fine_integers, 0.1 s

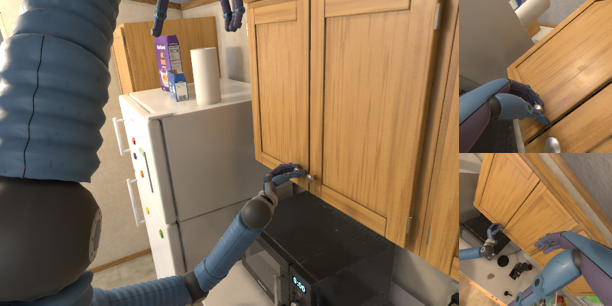R 437 41 1970, 0 0 -100, 100 0 0, 116, tips 15 -27 139, 23 111 142, 6 111 142, -11 111 137. L 820 247 1505, 99 -9 14, -9 -100 0, 20, tips 15 -29 146, 24 -64 142, 6 -64 142, -10 -60 137. Camera 225 -522 1964, 39 85 -36, 89 -44 -9
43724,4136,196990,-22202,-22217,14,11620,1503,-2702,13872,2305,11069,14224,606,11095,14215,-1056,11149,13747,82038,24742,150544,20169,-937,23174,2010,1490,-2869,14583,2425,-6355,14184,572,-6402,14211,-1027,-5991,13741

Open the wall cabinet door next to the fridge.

43753,4194,196986,-22205,-22222,6,11620,1502,-2701,13872,2305,11069,14224,607,11094,14215,-1056,11148,13747,81802,25108,150348,20188,-874,23165,545,1635,-5740,14146,2102,-4516,13489,573,-5404,13796,-1029,-5980,13744
